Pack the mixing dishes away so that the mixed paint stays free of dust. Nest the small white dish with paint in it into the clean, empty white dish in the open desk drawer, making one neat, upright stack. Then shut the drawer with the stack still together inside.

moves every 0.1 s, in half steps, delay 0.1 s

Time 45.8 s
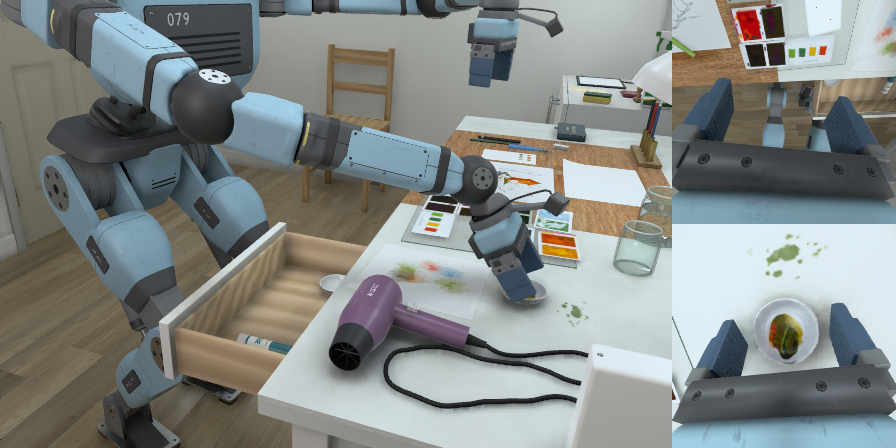C524 R580605439553581476458500409085e459541445 L575541519500600500444500417094e563506618

hold
R500500500
R500500500500500500497
hold
R500500500500500500497
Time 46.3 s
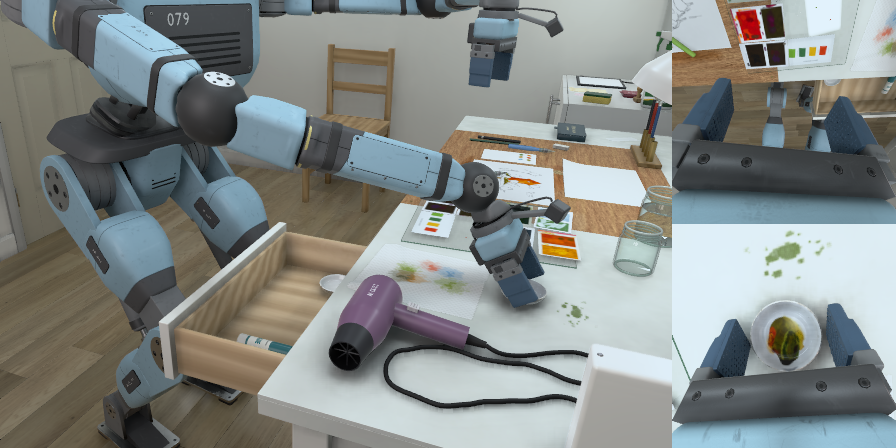C524 R580607439553581476458500409079e459542447 L575541519500600500444500417094e563506618

hold
R500500500500500500497
hold
R500500500500500500497
hold
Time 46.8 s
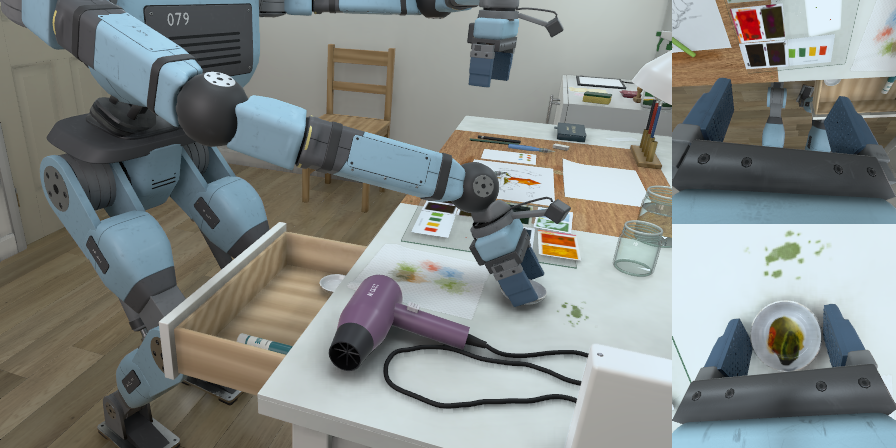C524 R580607439553581476458500409073e459542447 L575541519500600500444500417094e563506618

R500500500500500500497
hold
hold
R500500500500500500496
R500500500500500500509
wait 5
R498488501
R493474504
R483458511500498500500
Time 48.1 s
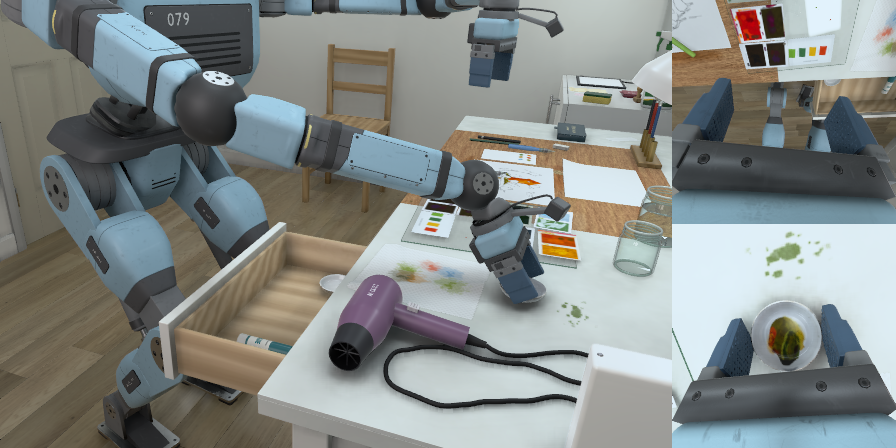C524 R580605439553581476458500409070e459542446 L575541519500600500444500417094e563506618

R471448521500494500500
R453454535500484500500
R438468547500476500500
R424486556500470500500
R419496562500466500500
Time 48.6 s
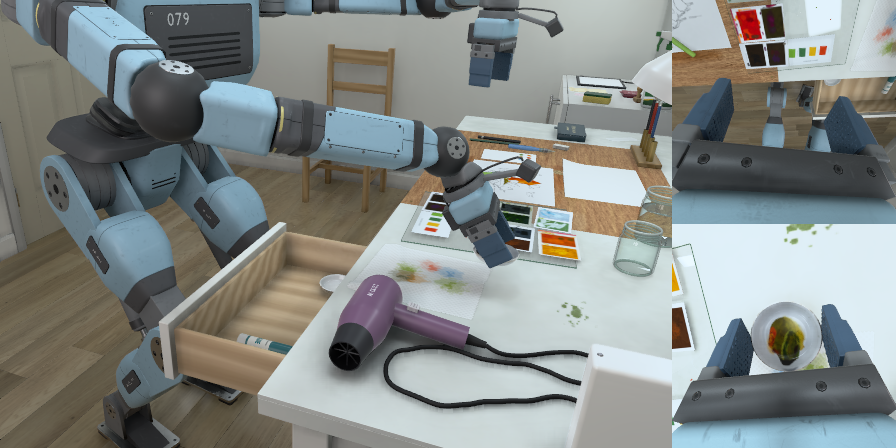C524 R568594449556581482471500404070e449536432 L575541519500600500444500417094e563506618

R418500565501464502500e444506453
R417500563501464502500
R415502564501464502500
R415504564501464502500
R415502564500464500500
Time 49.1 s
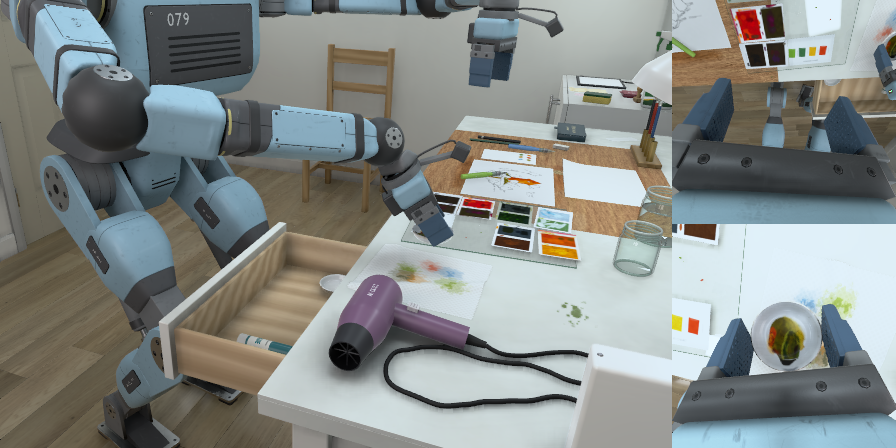C524 R545594466559581502504500400070e434536419 L575541519500600500444500417094e563506618

R415502564500464500500
R414502565501464502500
R415502564501464502500
R415502564501464502500
R417506563502464499500
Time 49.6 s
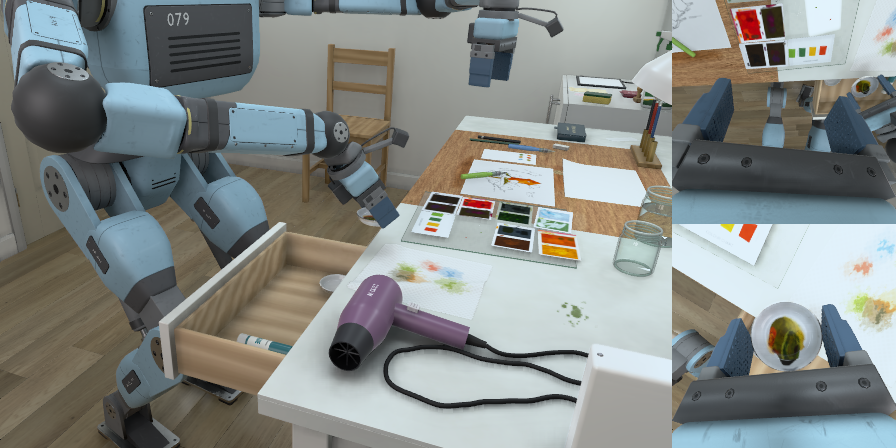C524 R522594484555581521536500407070e423535412 L575541519500600500444500417094e563506618

R424522556500466500500
R436542548501472502500
R460558531501482502500
R484570515500490500500
R496576505e507528515
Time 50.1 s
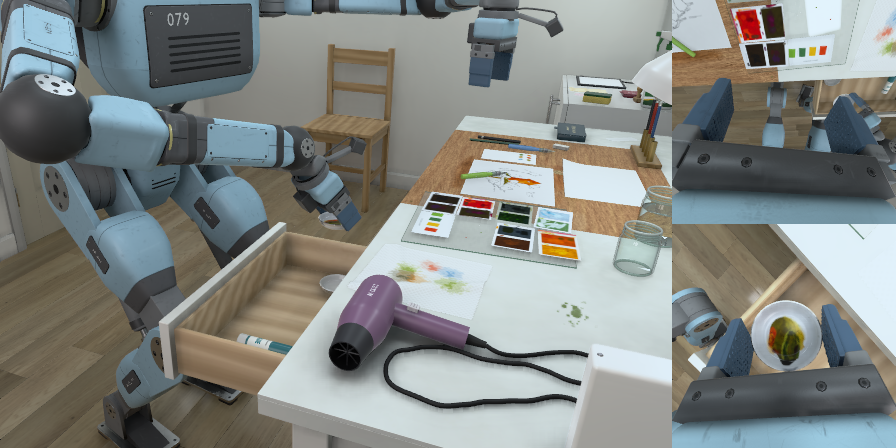C524 R506604497548581534558500418070e418538411 L575541519500600500444500417094e563506618

R504576500e519512514
R508572497e520514516
R505568497e520514516
R503552498e522502512
R503532498
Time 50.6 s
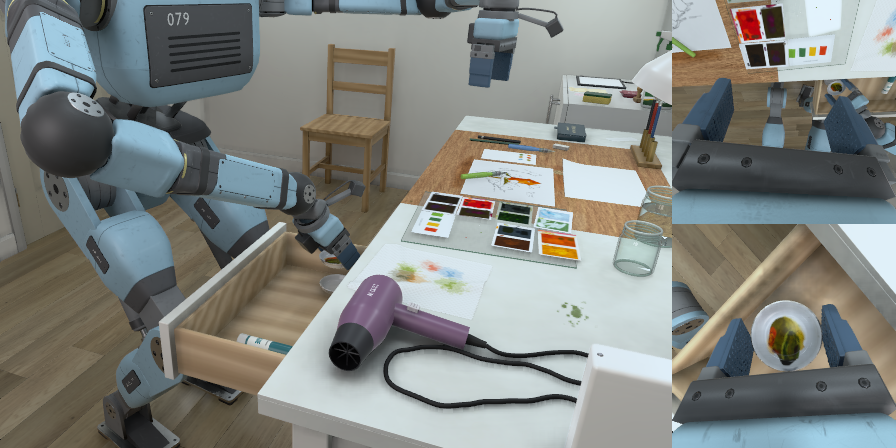C524 R507624496548581534559500419070e422544415 L575541519500600500444500417094e563506618

R502514499
R498504501
hold
R500500500
hold
R500508500
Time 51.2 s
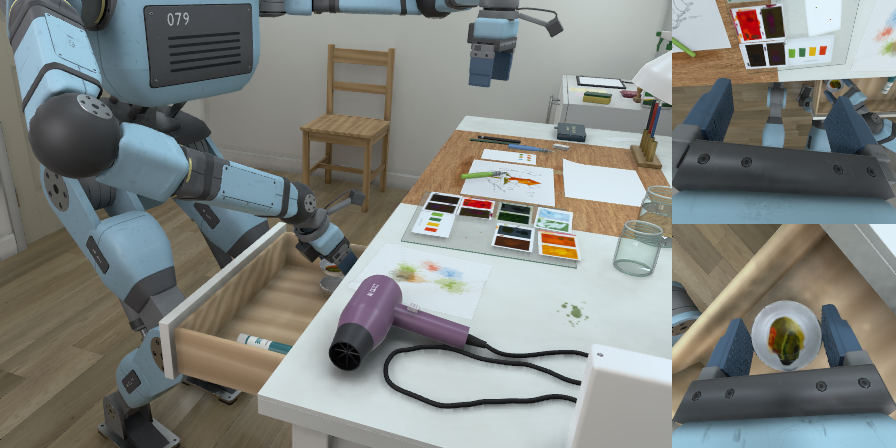C524 R508627496548581534558500419070e424545416 L575541519500600500444500417094e563506618

R500518500
R497524499
R497524499
R500520500
R500516500
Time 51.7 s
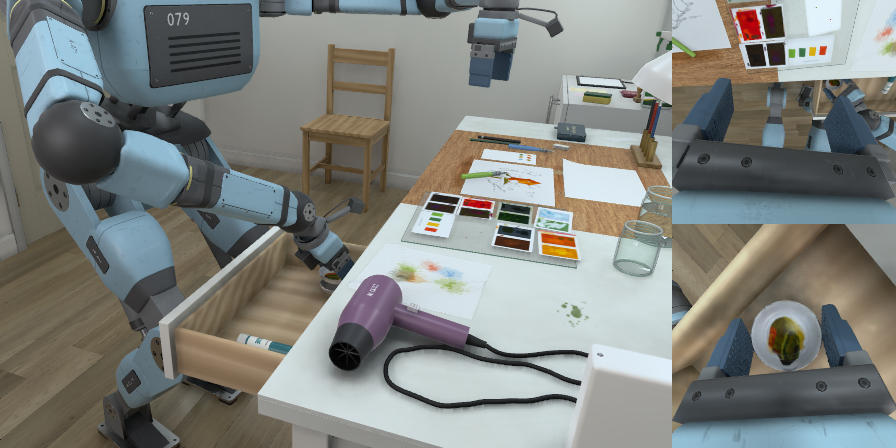C524 R507632496548581534558500419070e424547417 L575541519500600500444500417094e563506618

R500514500
R500514500
hold
hold
hold
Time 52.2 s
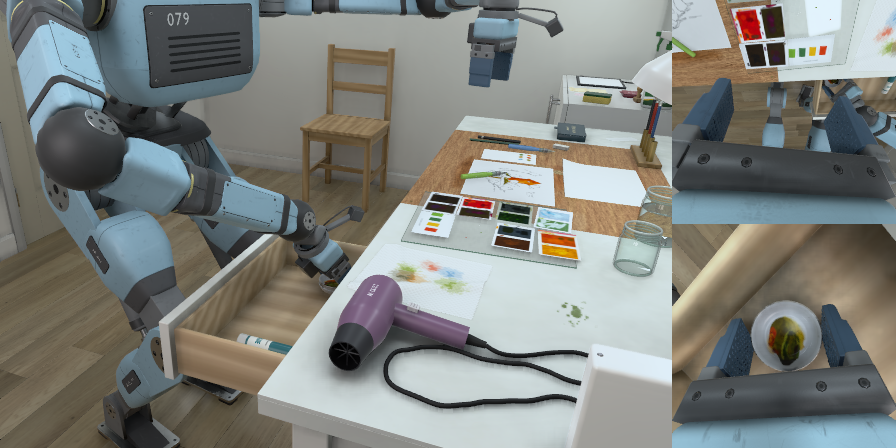C524 R507636496548581534558500419070e424549419 L575541519500600500444500417094e563506618

R500500500500500500511
hold
hold
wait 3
R500494500
R500480500
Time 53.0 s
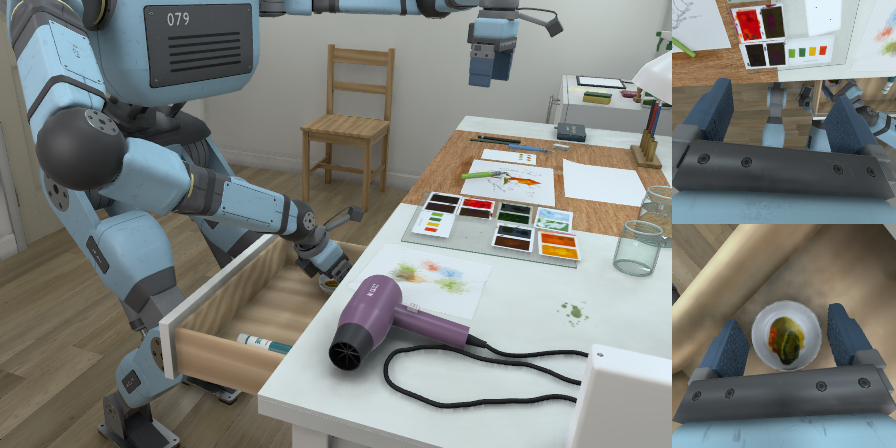C524 R507636496548581534558500419081e424549419 L575541519500600500444500417094e563506618

R500462500
R496446500
R489430502
R482412502
R464416492504504500500
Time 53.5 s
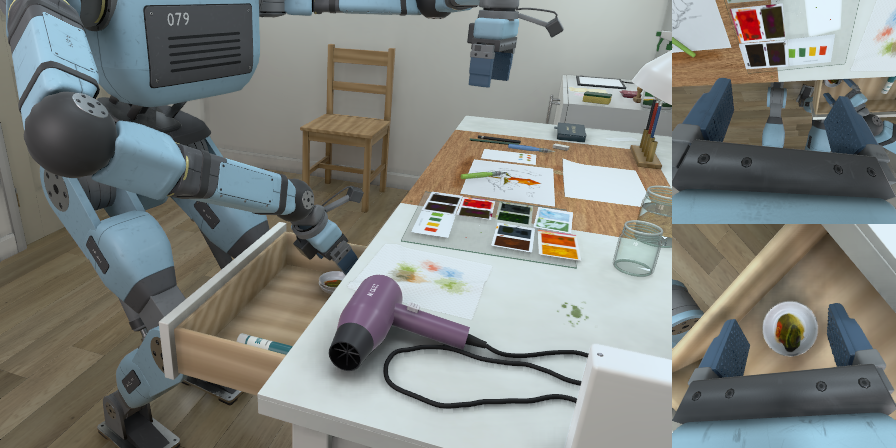C524 R506624497548581534558500419081e422543415 L575541519500600500444500417094e563506618

R440438474507508500500
R423462459509512499460
R414484451512514497460
R409498447513516499460
R409502444513516499460
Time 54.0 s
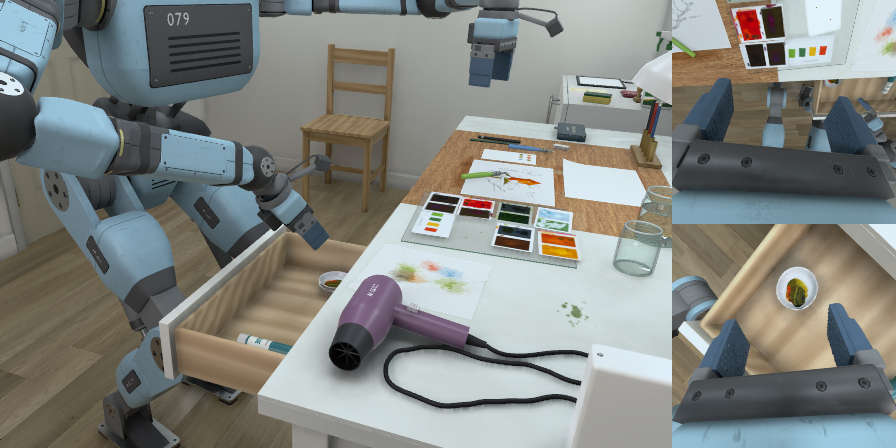C524 R489609489552578535551505414072e401537405 L575541519500600500444500417094e563506618

R409502444513516499460
R409500444513516499461
R409500444513514499500
R410500446513514499500
R410500446513514499500
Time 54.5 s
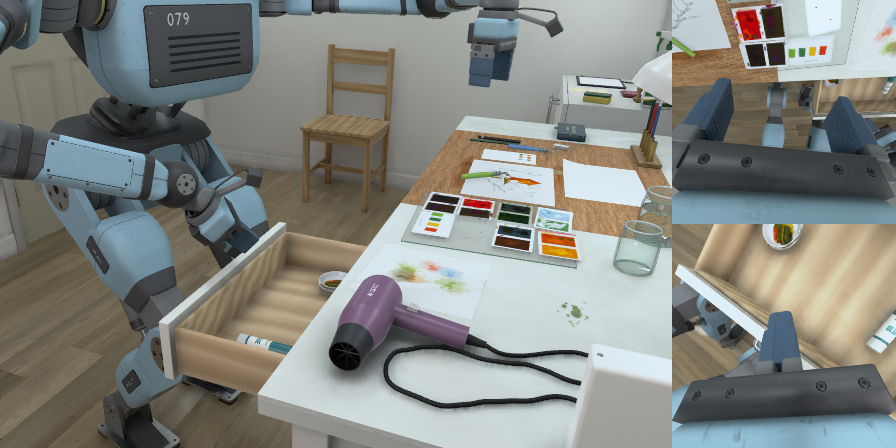C524 R464608474559573536538515409000e365532402 L575541519500600500444500417094e563506618

R410500446513516499500
R417508449513514499500
R426526452512512500500
R450546463509508499500
R479566478504504500500
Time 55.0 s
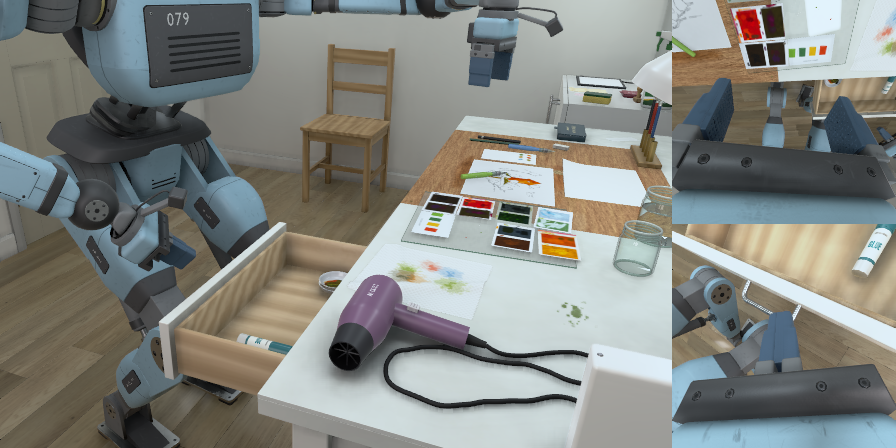C524 R440611460565567536526526407000e339520406 L575541519500600500444500417094e563506618

R499576491
R505578497
R508564497
R506546498
R503526498
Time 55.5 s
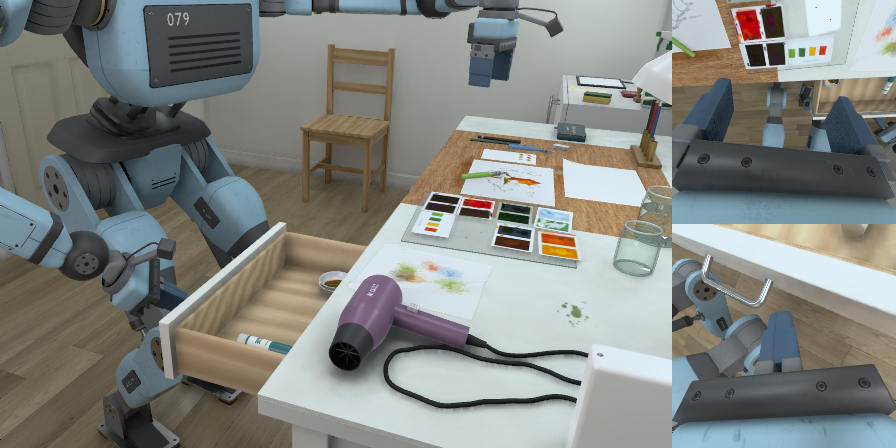C524 R438630457566566537524528407000e342531407 L575541519500600500444500417094e563506618

hold
R500502500
hold
R500500500
R505500497
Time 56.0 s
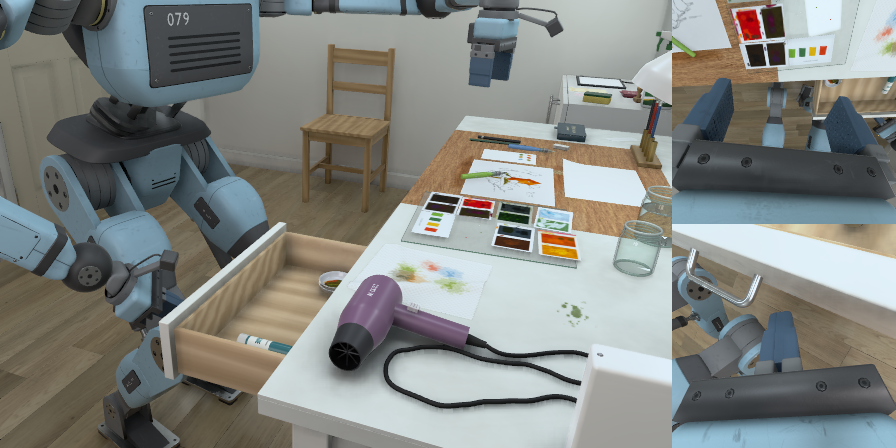C524 R438633457566566537524528407000e343534407 L575541519500600500444500417094e563506618

R515500493
R524500489
R530500488500502500500
R539500487502506496500
R551500484506510491500
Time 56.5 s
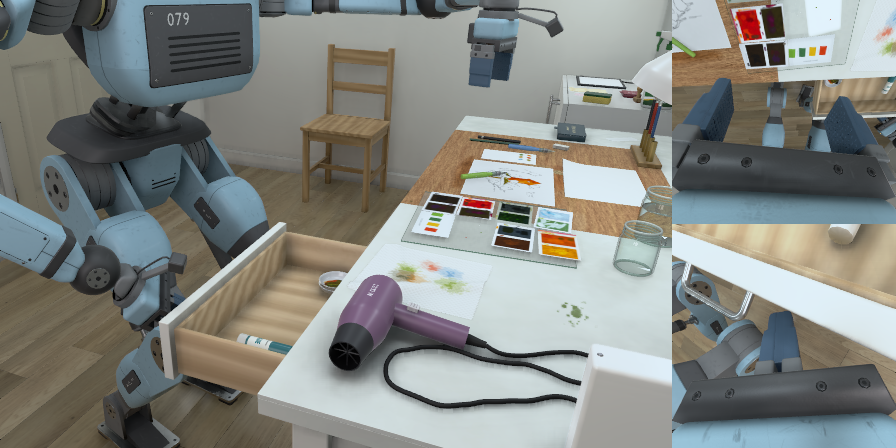C524 R443633455566566536523528407000e347534406 L575541519500600500444500417094e563506618

R568500480508516487500
R577500476512520485500
R582500476512520482500
R585500476510522482500
R584500475510522482500
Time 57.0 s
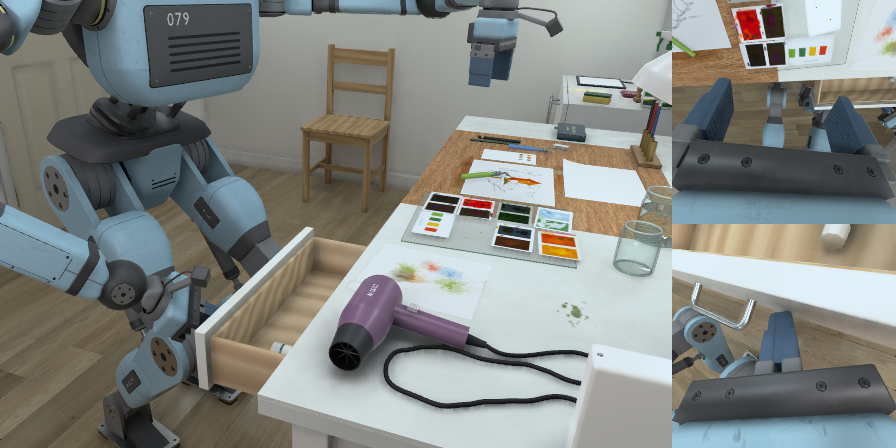C524 R460633449578555531514533407000e350546409 L575541519500600500444500417094e563506618

R582500476510520482500
R584500475510520482500
R582500476510520482500
R579500475508520483500
R579500475506518484500
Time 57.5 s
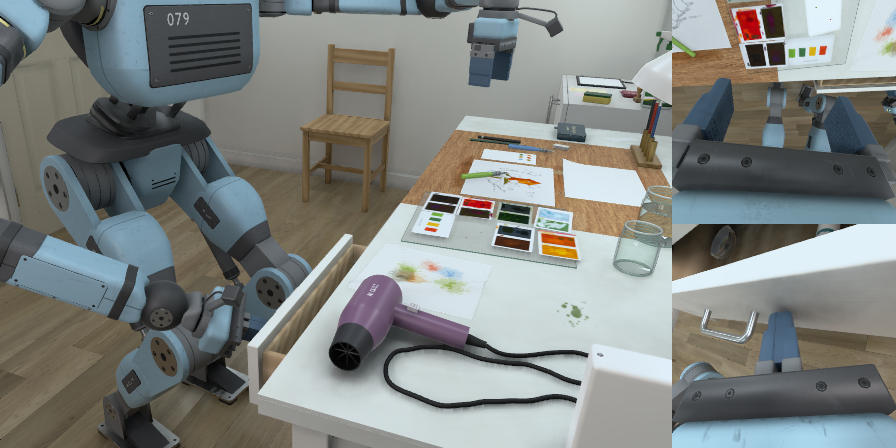C524 R482633442591538519502541409000e354566420 L575541519500600500444500417094e563506618

R576500474506514487500
R570500476503508491500
R561500480502504496500
R550500482
R539500487
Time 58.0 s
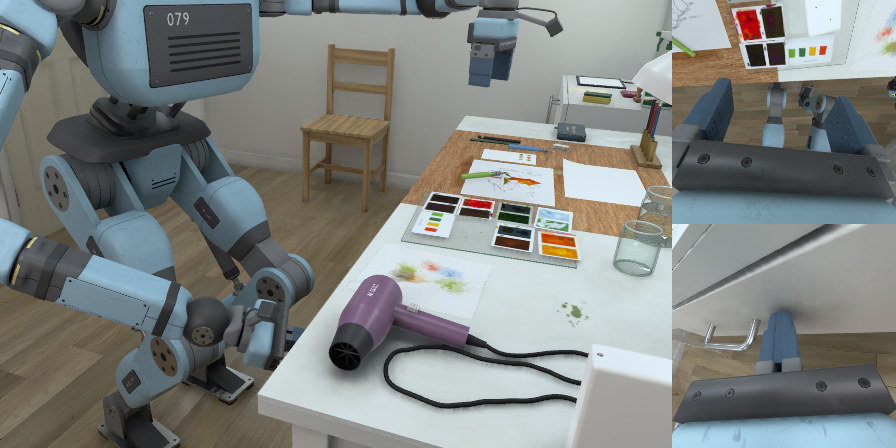C524 R500633436596528510497544410000e367576425 L575541519500600500444500417094e563506618

R527500490
R522500493
R519500493
R516500495
hold
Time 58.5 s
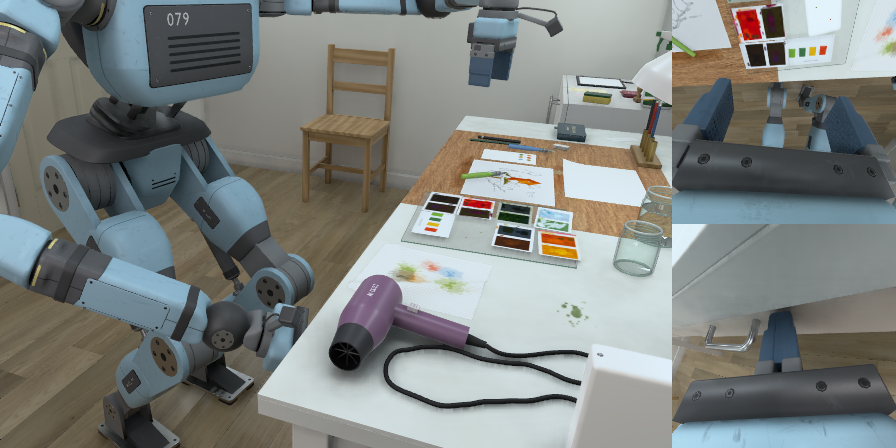C524 R507633433596528510496545411000e374575424 L575541519500600500444500417094e563506618

hold
R494500502
R483500506
R463500512
R448496519500500500540
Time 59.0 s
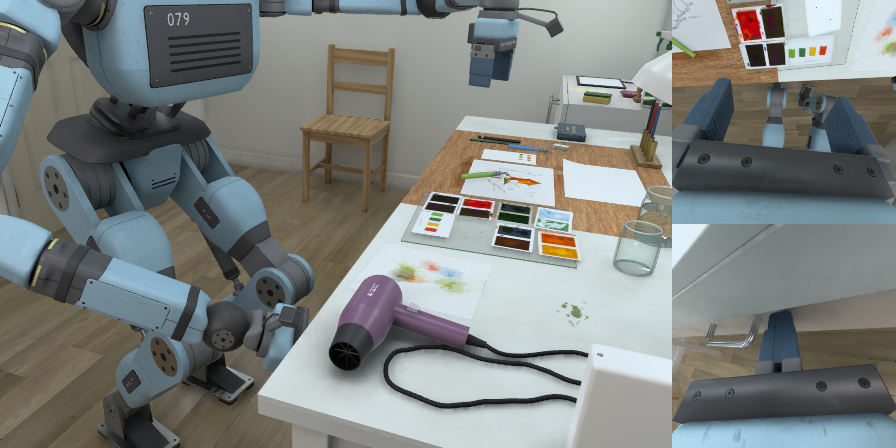C524 R506634434596528510496545411000e373576424 L575541519500600500444500417094e563506618

R434488523499500498540
R425482524499500498540
R430482524500500500540
R444484520500500500540
R462490515500500500540
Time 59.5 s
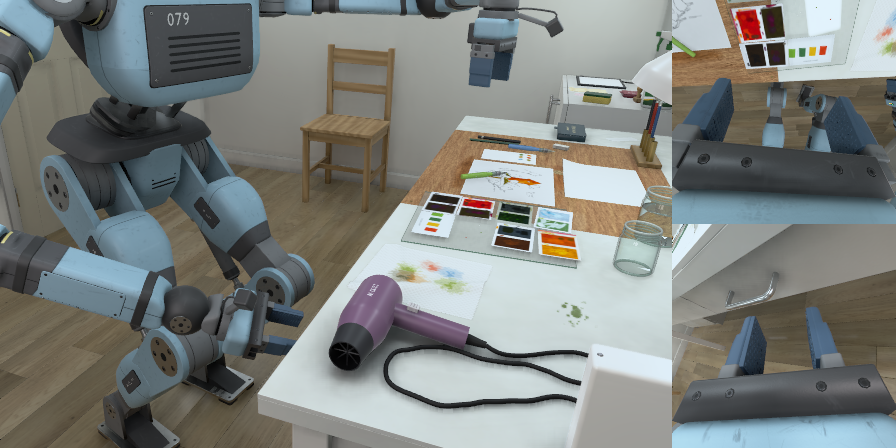C524 R489630440596528510496544410051e353577429 L575541519500600500444500417094e563506618

R475494509500500500522
R489496505
R497500502
hold
hold
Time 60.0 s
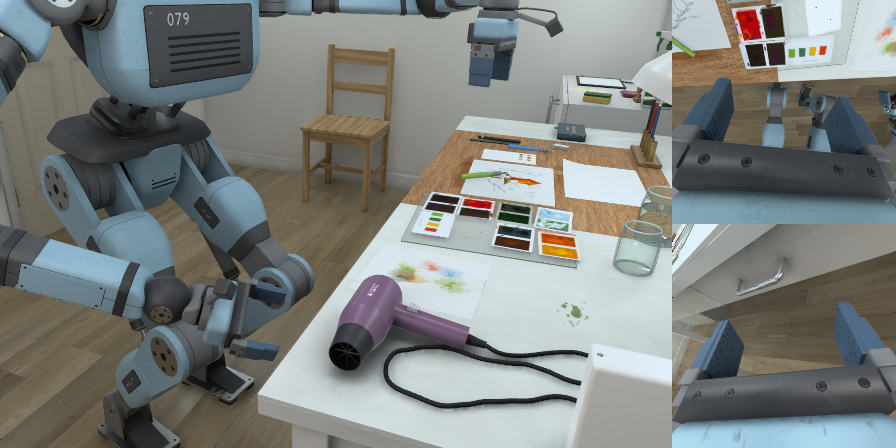C524 R482628443596528510496544410094e346576431 L575541519500600500444500417094e563506618

hold
hold
hold
hold
hold
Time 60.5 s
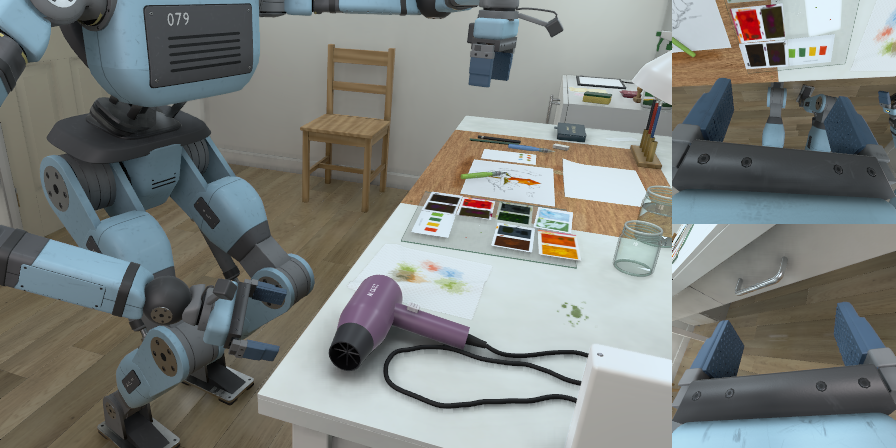C524 R483628443596528510496544410094e346576431 L575541519500600500444500417094e563506618

hold
hold
hold
hold
hold
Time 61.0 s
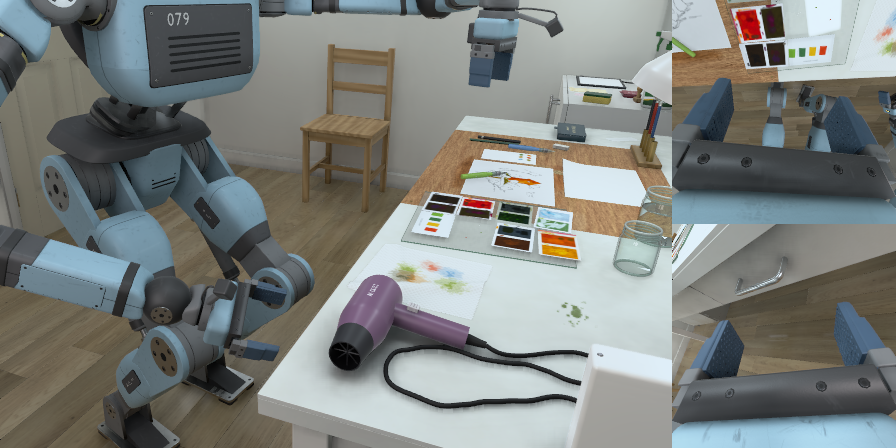C524 R483628443596528510496544410094e346576431 L575541519500600500444500417094e563506618

done
